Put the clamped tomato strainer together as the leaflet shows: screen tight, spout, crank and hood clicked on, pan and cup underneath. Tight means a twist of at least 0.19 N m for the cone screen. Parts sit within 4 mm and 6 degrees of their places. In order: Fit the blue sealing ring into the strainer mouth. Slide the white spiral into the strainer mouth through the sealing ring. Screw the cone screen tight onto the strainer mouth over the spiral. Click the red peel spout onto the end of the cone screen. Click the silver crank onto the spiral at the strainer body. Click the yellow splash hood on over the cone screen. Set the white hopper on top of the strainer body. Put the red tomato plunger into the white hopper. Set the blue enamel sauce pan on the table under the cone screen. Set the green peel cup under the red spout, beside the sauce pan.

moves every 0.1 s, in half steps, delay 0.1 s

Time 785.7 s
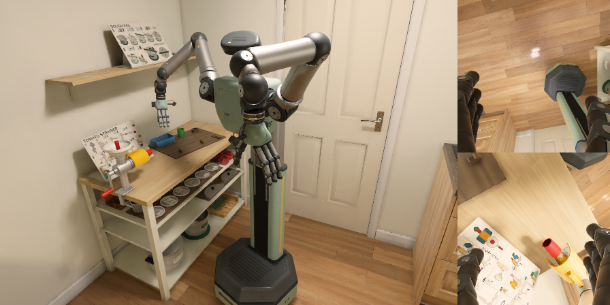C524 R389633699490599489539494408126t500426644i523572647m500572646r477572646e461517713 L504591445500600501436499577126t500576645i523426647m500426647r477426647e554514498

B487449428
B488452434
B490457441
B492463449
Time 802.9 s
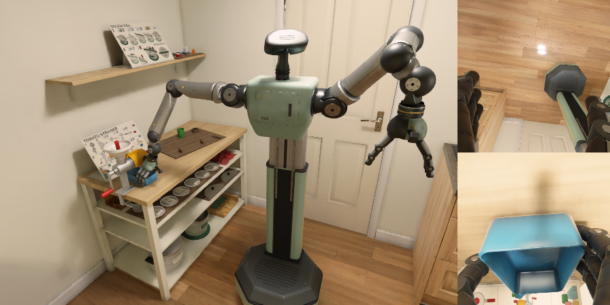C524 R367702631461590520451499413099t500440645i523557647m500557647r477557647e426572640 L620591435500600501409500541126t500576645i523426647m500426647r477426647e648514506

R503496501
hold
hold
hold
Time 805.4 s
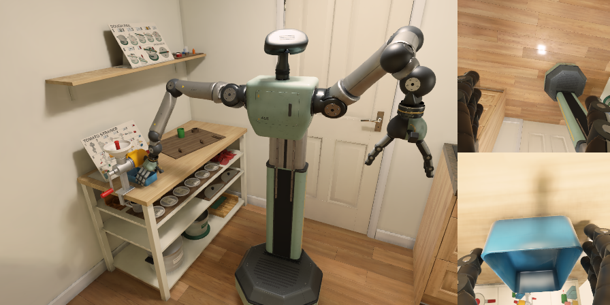C524 R370700629461590520451498413123t500429645i523569647m500569646r477569647e427569641 L620591435500600501409500541126t500576645i523426647m500426647r477426647e648514505

R561442468
R559424471
R554412473
R551406476
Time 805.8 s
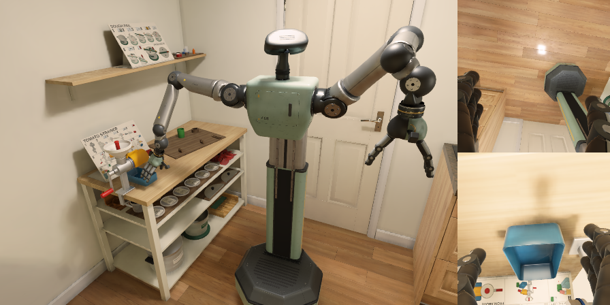C524 R382686623461590520452498413123t500429645i523569647m500569646r477569647e431556645 L620591435500600501409500541126t500576645i523426647m500426647r477426647e648514505

R546412485501494502500
R541420495502484506500
R532438505503480507500
R521458509502482506500
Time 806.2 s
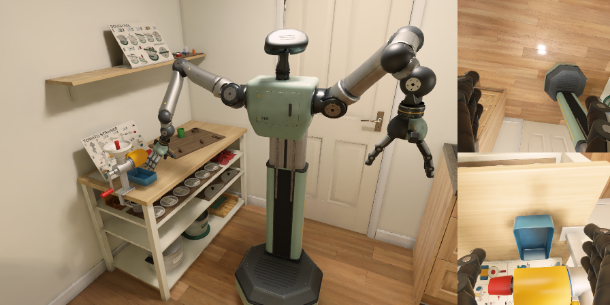C524 R392668620456588517459498409122t500429645i523569647m500569646r477569647e440541649 L620591435500600501409500541126t500576645i523426647m500426647r477426647e648514505

R511478506501488504500
R503492503
hold
hold
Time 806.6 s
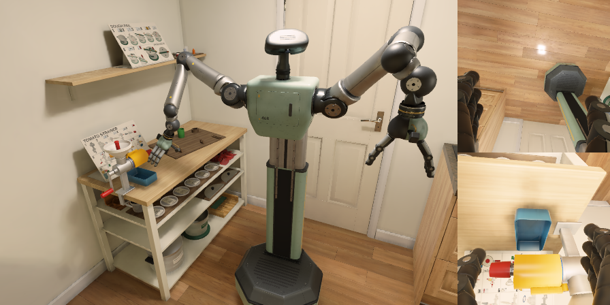C524 R393664621453587515466498406122t500429645i523569647m500569646r477569647e442538650 L620591435500600501409500541126t500576645i523426647m500426647r477426647e647514505

hold
B498497497
B492491487
B483483475
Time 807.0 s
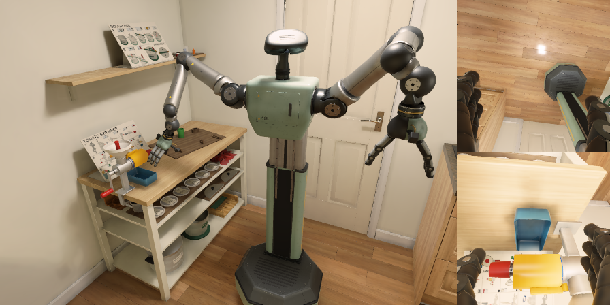C524 R393664623453587516465498406122t500429645i523569647m500569646r477569647e442538654 L619592435500600501409499542126t500576645i523426647m500426647r477426647e645514506

B475474463
B469467454
B463461446
B459458440
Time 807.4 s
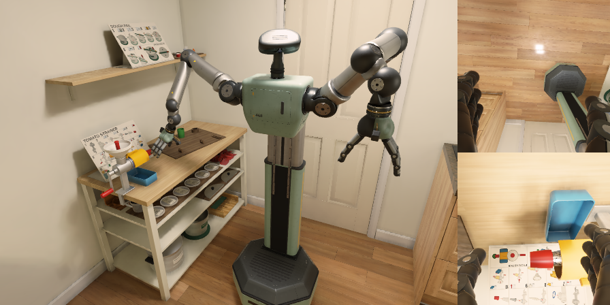C524 R392664660455587521453498412122t500429645i523569647m500569646r477569647e445538689 L592591446500600501415499553126t500576645i523426647m500426647r477426647e626514515

B456456436
B455455434
B456456436
B458458438
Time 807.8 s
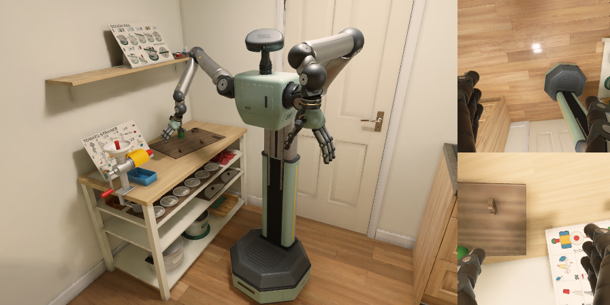C524 R399664720461587529437498422122t500429645i523569647m500569646r477569647e457538737 L553591470500600501427500568126t500576645i523426647m500426647r477426647e599514530

B462462444
B468467452
B476475463
B483482473
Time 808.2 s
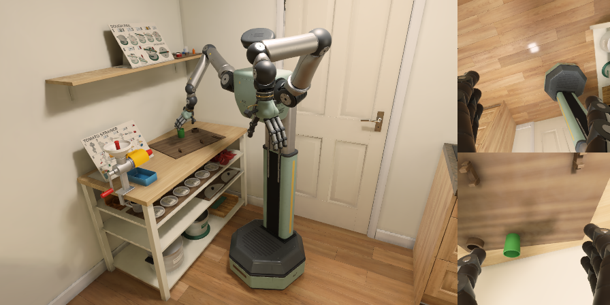C524 R413664767466587535426497433122t500429645i523569647m500569646r477569647e472538771 L526590496500600500439500579126t500576645i523426647m500426647r477426647e582514545

B491490486
hold
hold
R501498497
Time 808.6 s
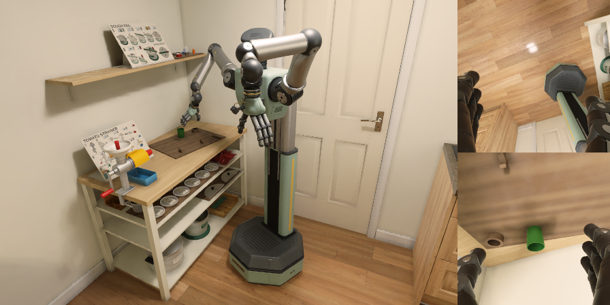C524 R418664776467587536423497436122t500429645i523569647m500569646r477569647e475538776 L521591501500600500442500581126t500576645i523426647m500426647r477426647e579515548

hold
hold
hold
hold
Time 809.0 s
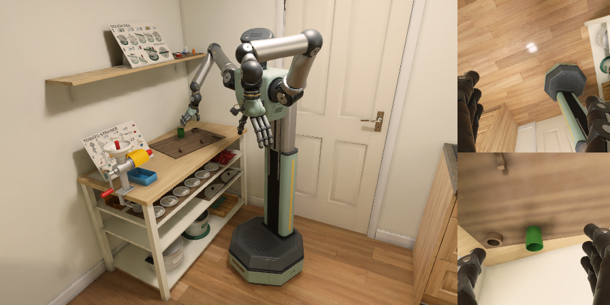C524 R418664776467587537423498436122t500429645i523569647m500569646r477569647e475538776 L520591501500600501442500581126t500576645i523426647m500426647r477426647e580514548

hold
hold
R491504514503496501500t500505500i500497500m500496500r500497500
R477512535503490503500t500509500i500493500m500492500r500493500
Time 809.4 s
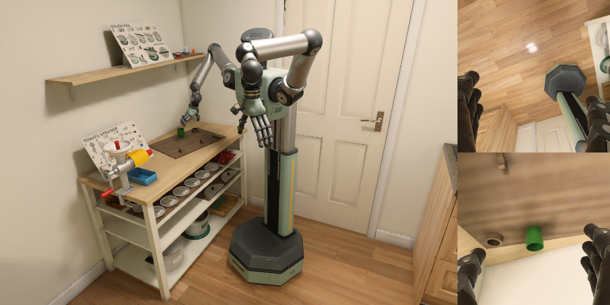C524 R418664776467587537423498436122t500429645i523569647m500569646r477569647e475539776 L520591501500600501442500581126t500576645i523426647m500426647r477426647e579514548

R462524557504484505500t500511500i500491500m500490500r500490500
R447532574507478506500t500510500i500490500m500490500r500490500
R438536584507474508500t500507500i500490500m500490500r500490500
R432536590509472507500t500505500i500489500m500489500r500489500
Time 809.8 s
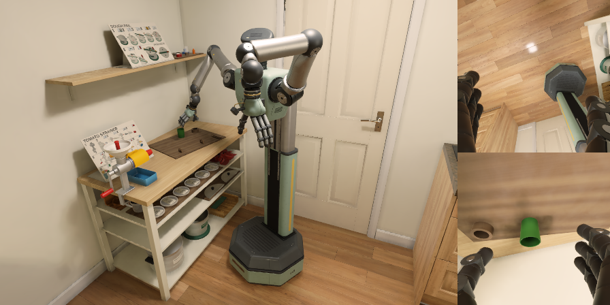C524 R407670789459584535433498426098t500441645i523558647m500557647r477558647e472544778 L520591501500600501442500581126t500576645i523426647m500426647r477426647e580514548

R436534585509472507500t500505500i500496500m500495500r500495500
R443530575507474508500t500507500i500496500m500496500r500495500
R459520554505482507500t500499500i500499500r500498500
R475512535504488505500t500508501i500493500m500492500r500493500
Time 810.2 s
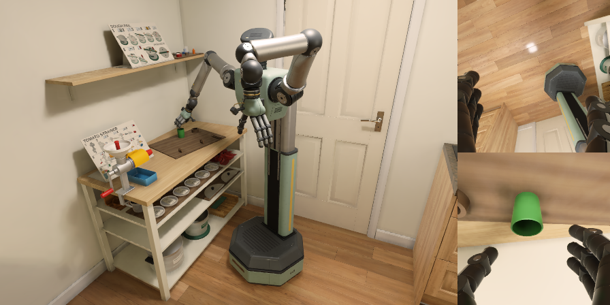C524 R393678807448580531448500415085t500446645i523551647m500549647r477550647e466553778 L520591501500600501442500581126t500576645i523426647m500426647r477426647e580514548

R489504517t500500499i500498500m500499500r500499500
R500500504t500503500
Rt500506500i500497500m500499500r500498500
Rt500502500i500501500m500501500r500501500
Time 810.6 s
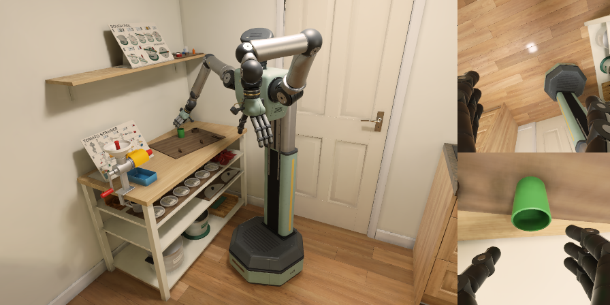C524 R390679810446579530451500413081t500448645i523548647m500547647r477547647e465555778 L520591501500600501442500581126t500576645i523426647m500426647r477426647e580514548

R502500499m500501500
R502514499
R504532499
R504552499
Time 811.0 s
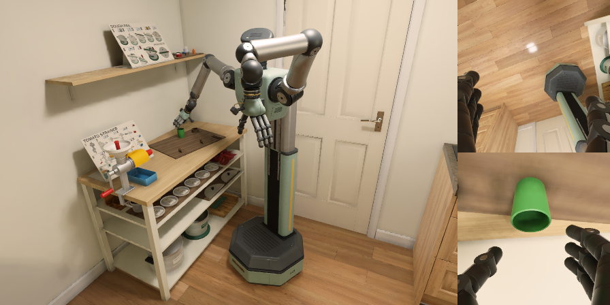C524 R390681810446579530451500413079t500450645i523548647m500547647r477547647e464558778 L520591501500600501442500581126t500576645i523426647m500426647r477426647e580514548

R504564500
R504556499
R502536499
R503516501
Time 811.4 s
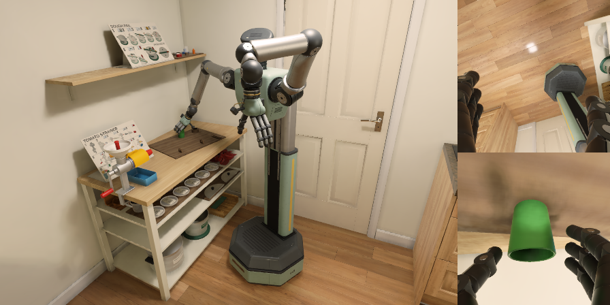C524 R390694810446579530451500413079t500450645i523548647m500547647r477548647e459568778 L520591501500600501442500581126t500576645i523426647m500426647r477426647e580514548

hold
R504496499
hold
hold
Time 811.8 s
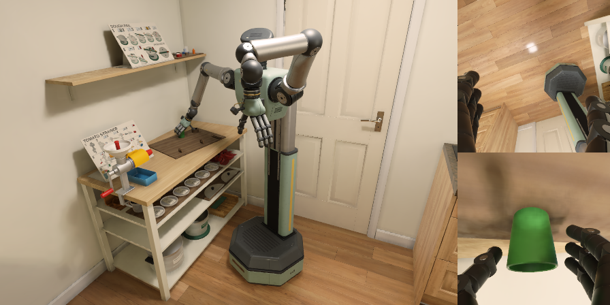C524 R390695810446579530451500413079t500450645i523548647m500547647r477548647e459569778 L520591501500600501442500581126t500576645i523426647m500426647r477426647e580514548

hold
Rt500503500i500497500m500496500r500497500
Rt500507500i500494500m500493500r500493500
Rt500510500i500491500m500490500r500490500
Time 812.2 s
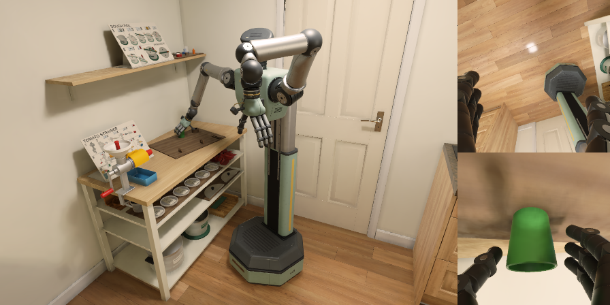C524 R390695810446579530451500413074t500453645i523546647m500544647r477545647e459569778 L520591501500600501442500581126t500576645i523426647m500426647r477426647e580514548

Rt500510500i500489500m500489500r500489500
Rt500508500i500488500m500488500r500489500
Rt500508500i500488500m500488500r500488500
Rt500510500i500488500m500488500r500488500
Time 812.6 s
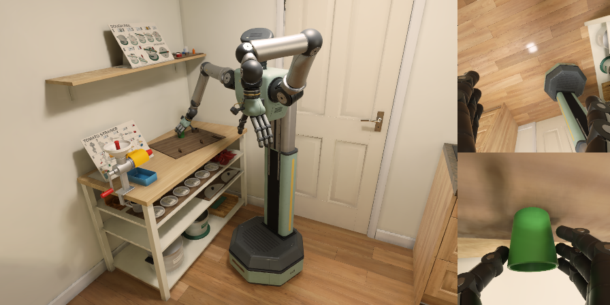C524 R390695810446579530451500413054t500461645i523533647m500533647r477532647e459569778 L520591501500600501442500581126t500576645i523426647m500426647r477426647e580514548

Rt500501500i500497500m500499500r500497500
Rt500506499i500501499m500497499r500501499
Rt500511497i500500498m500494498r500498498
Rt500515497i500496499m500492498r500495499
Rt500513497i500496499m500491498r500495499
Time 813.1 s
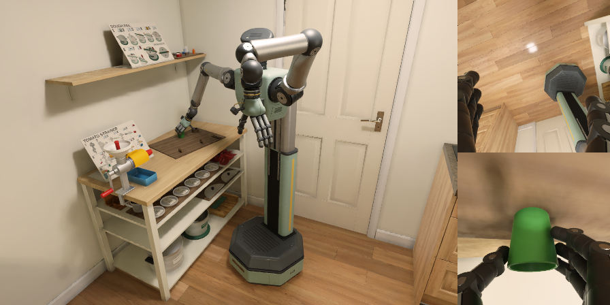C524 R390695810446579530451500413052t500463645i523529646m500533647r477530646e459569778 L520591501500600501442500581126t500576645i523426647m500426647r477426647e580514548

Rt500513498i500495500m500488498r500493499
Ri500495499
hold
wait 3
R503496501
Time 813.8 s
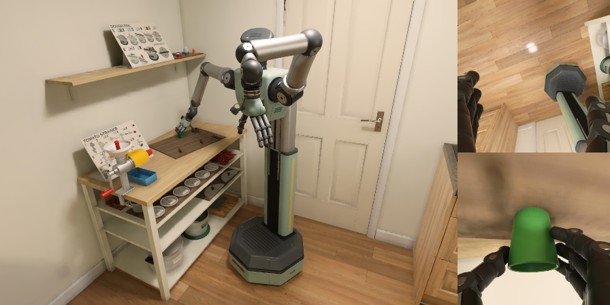C524 R390695810446579530451500413052t500464645i523528646m500533647r477529646e459569778 L520591501500600501442500581126t500576645i523426647m500426647r477426647e580514548

hold
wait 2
R504476499
R507454495
R520434479498498501500
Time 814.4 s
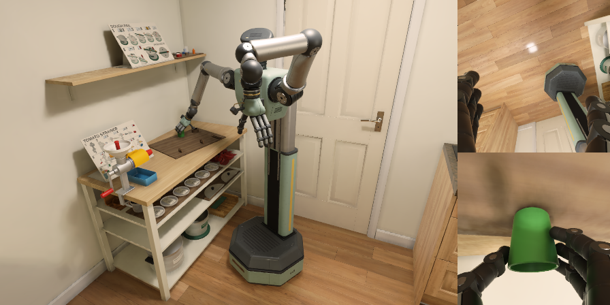C524 R391691809446579530451500413052t500464645i523528646m500533647r477529646e461564778 L520591501500600501442500581126t500576645i523426647m500426647r477426647e580514548

R537424458
R552440439500496500500
R559468430500496500500
R548484441500496500500
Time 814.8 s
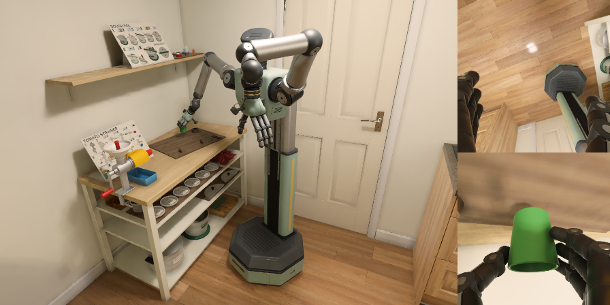C524 R401678797445579529453500411052t500464645i523528646m500533647r477529646e467550778 L521591501500600501442500581126t500576645i523426647m500426647r477426647e580514548

R532490462
R515496484
hold
hold
